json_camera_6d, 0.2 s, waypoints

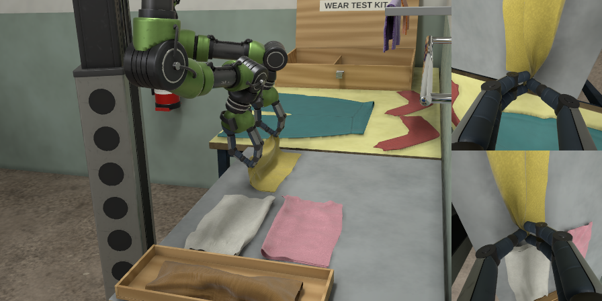R 68 28 1484, 32 92 23, 89 -21 -41, 0, tips 0 -8 145, 12 4 146, -12 4 146. L 152 -58 1711, 32 92 23, -89 21 41, 0, tips 0 8 143, 12 -3 146, -12 -4 145. Base. Camera 1405, -5 -94 -34
{"right": {"position": [0.068, 0.028, 1.484], "rotation": [0.329, -0.333, 0.884, 0.888, -0.210, -0.410], "gripper": 0.000, "thumb": [0.000, -0.008, 0.145], "index": [0.012, 0.004, 0.146], "middle": [-0.012, 0.004, 0.146]}, "left": {"position": [0.152, -0.058, 1.711], "rotation": [-0.326, 0.335, -0.884, -0.889, 0.209, 0.407], "gripper": 0.000, "thumb": [0.000, 0.008, 0.143], "index": [0.012, -0.003, 0.146], "middle": [-0.012, -0.004, 0.145]}, "base": [0.000, 0.000, 0.000]}

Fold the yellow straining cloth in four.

{"right": {"position": [0.032, 0.058, 1.509], "rotation": [0.330, -0.336, 0.882, 0.917, -0.108, -0.384], "gripper": 0.000, "thumb": [0.000, 0.013, 0.133], "index": [0.012, -0.013, 0.137], "middle": [-0.012, -0.013, 0.137]}, "left": {"position": [0.115, -0.028, 1.735], "rotation": [-0.326, 0.341, -0.882, -0.918, 0.108, 0.382], "gripper": 0.000, "thumb": [0.000, -0.009, 0.134], "index": [0.012, 0.012, 0.138], "middle": [-0.012, 0.012, 0.138]}, "base": [0.000, 0.000, 0.001]}
